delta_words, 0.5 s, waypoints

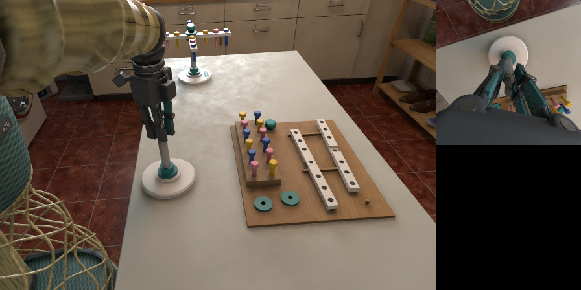R -145 412 588, 0 100 0, 45 0 90, 18. Base. Camera 573, -2 62 79, 100 2 0

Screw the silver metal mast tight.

R up 1 cw 61 close 18 B500500500
